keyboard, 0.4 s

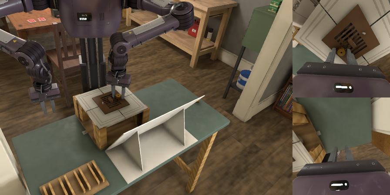R -369 684 722, 0 100 1, -90 1 -43, 23. L -81 688 863, 0 100 0, -99 0 16, 36. Base. Camera 846, 5 62 78, 100 -8 0

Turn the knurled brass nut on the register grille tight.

L> s1 q51
